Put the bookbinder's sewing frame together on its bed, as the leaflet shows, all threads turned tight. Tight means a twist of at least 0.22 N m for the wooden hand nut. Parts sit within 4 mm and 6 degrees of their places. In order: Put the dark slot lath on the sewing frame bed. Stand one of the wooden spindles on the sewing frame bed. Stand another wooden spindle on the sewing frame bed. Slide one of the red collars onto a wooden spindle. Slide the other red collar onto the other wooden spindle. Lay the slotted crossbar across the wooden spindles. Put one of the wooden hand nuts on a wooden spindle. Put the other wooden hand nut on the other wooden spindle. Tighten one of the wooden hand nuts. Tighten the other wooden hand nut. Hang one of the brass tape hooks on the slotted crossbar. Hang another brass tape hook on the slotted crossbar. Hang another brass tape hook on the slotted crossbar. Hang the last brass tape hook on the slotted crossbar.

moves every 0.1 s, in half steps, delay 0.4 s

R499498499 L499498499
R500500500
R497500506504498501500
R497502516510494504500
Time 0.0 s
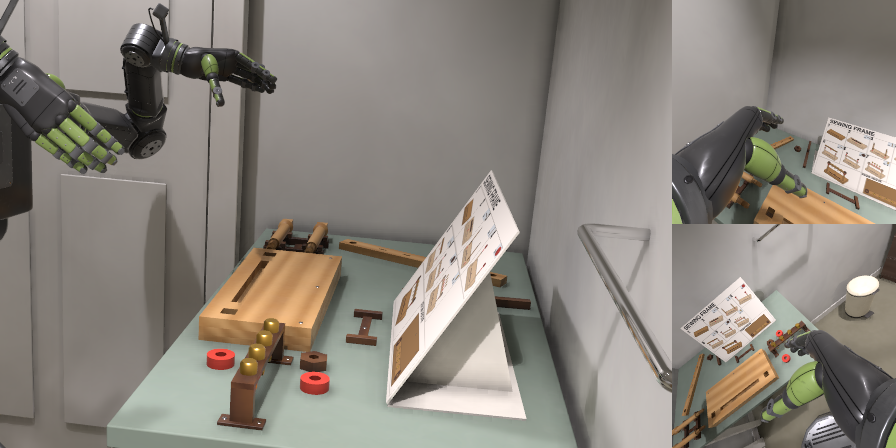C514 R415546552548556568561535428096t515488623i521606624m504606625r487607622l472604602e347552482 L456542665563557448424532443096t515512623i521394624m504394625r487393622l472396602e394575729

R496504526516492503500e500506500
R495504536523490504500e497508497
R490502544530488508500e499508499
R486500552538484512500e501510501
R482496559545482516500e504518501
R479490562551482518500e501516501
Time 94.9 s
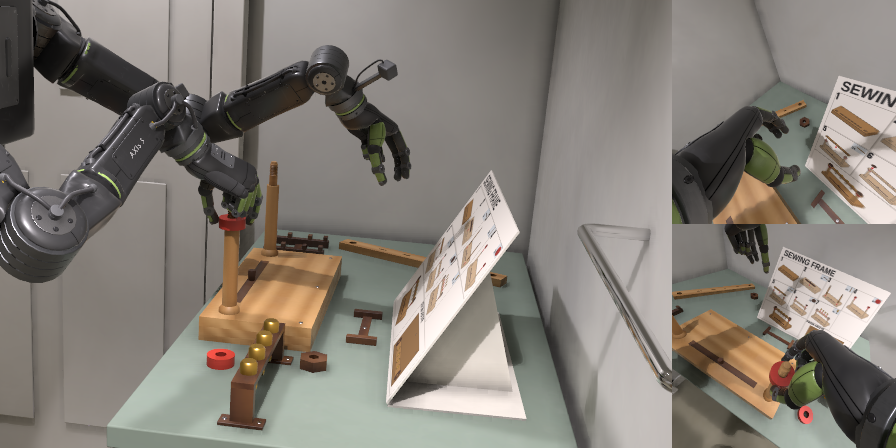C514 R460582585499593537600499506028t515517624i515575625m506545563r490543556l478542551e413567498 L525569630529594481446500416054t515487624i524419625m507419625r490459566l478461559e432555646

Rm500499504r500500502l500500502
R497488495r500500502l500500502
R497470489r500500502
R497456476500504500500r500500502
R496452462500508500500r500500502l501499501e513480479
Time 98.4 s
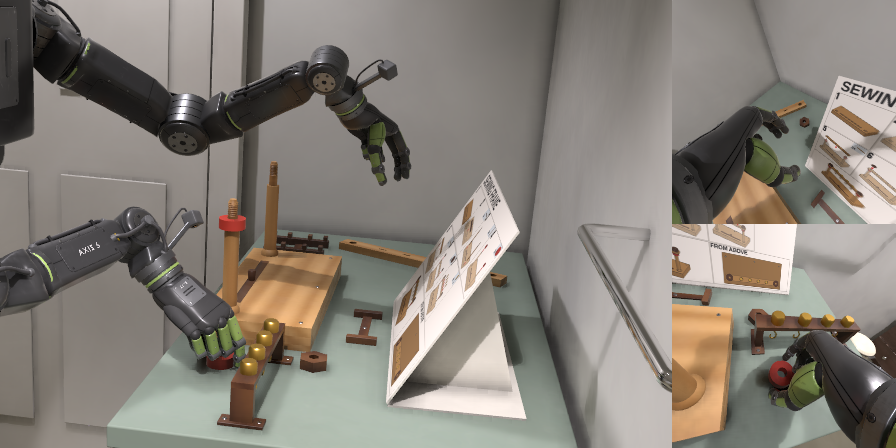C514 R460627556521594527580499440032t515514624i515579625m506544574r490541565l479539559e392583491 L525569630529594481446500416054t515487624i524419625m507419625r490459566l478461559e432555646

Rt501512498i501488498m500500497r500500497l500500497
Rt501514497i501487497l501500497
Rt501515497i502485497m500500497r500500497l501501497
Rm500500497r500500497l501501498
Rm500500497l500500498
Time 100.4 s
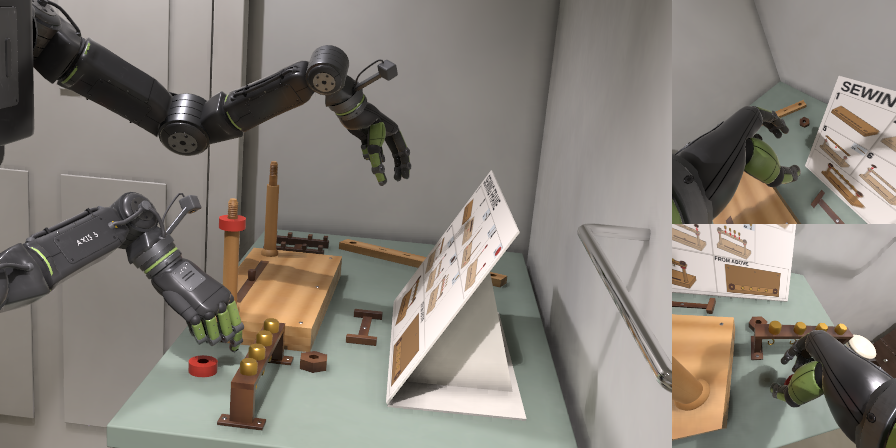C514 R460621556522593529581499441031t515515625i515579625m506544574r490541566l479539559e392583490 L525569630529594481446500416054t515487624i524419625m507419625r490459566l478461559e432555646

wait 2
R494486495
R491470489
R488456484
R483448480
R474454469
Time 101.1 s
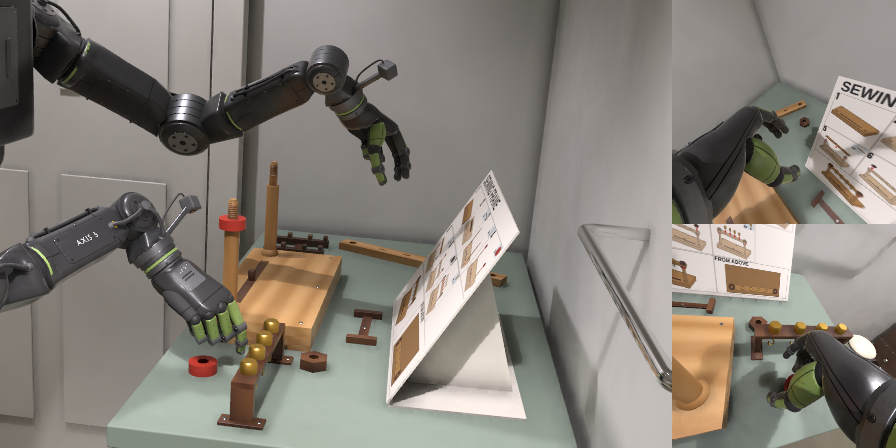C514 R460620556522593529581499441039t515509624i515584625m506544574r490541566l479539559e392583489 L525569630529594481446500416054t515487624i524419625m507419625r490459566l478461559e432555646

R466468457499502501500e488490460
R468492458
R476514470
R486524485
R496524499
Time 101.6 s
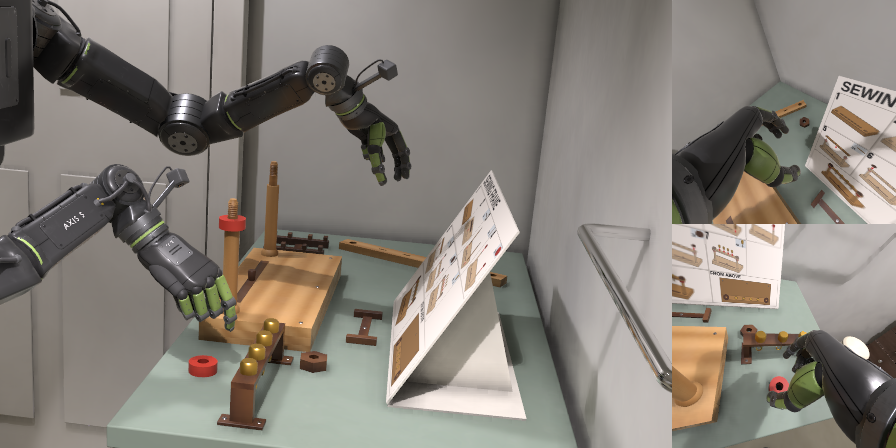C514 R454609548521594528581499441039t515509624i515584625m506544574r490541566l479539559e390581482 L525569630529594481446500416054t515487624i524419625m507419625r490459566l478461559e432555646

R500516503
hold
hold
hold
R501512501
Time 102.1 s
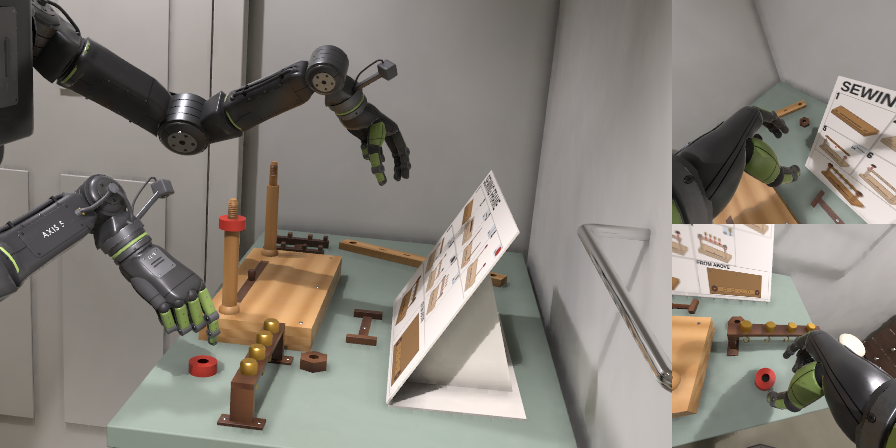C514 R451614545521594528581500441039t515509624i515584625m506544574r490541566l479539559e386581479 L525569629529594481446500416054t515487624i524419625m507419625r490459566l478461559e432555646

R506528505
R508536509
R509538511499500501500e505504512
R508534509e506504511
R505528507t500505500i500495500e502504510
R502520504t500506500
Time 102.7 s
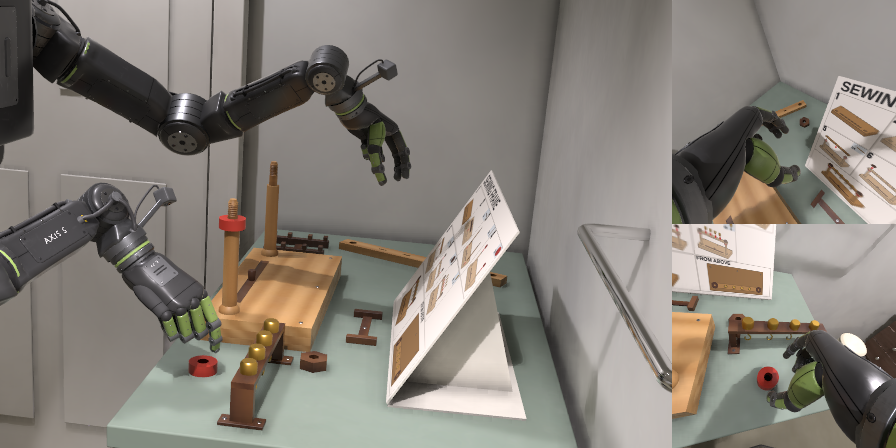C514 R453618546521594528580500441039t515509624i515584625m506544574r490541566l479539559e386583481 L525569629529594481446500416054t515487624i524419625m507419625r490459566l478461559e432555646

R502512504t500504500
R499506501t500505500i500495500
Rt500499500i500499500
R499498499t500499500i500501500
Rt500505500i500495500
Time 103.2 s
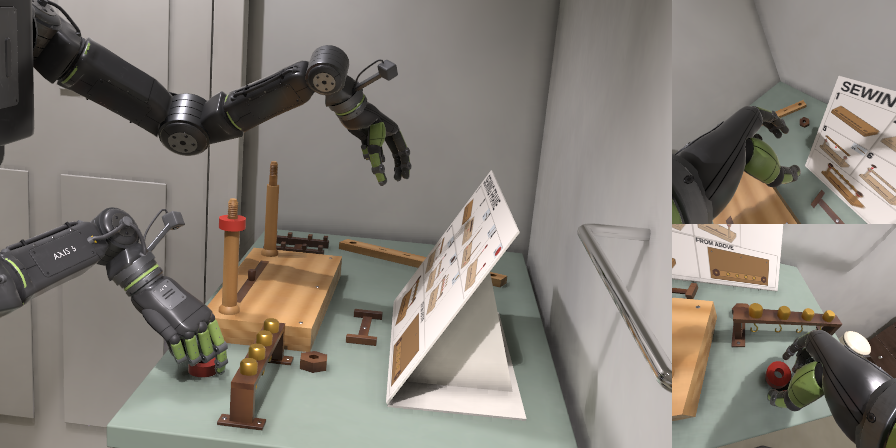C514 R455627548520594527580500441033t515514624i515580625m506544574r490541566l479539559e386584483 L525569629529594481446500416054t515487624i524419625m507419625r490459566l478461559e432555646

Rt500511500i500488500
Rt500512500
Rt499504499i500497499
Rt500509498i501492498m500500497r500500498l500500498
Rt501515496i502486496r500500497l501500497
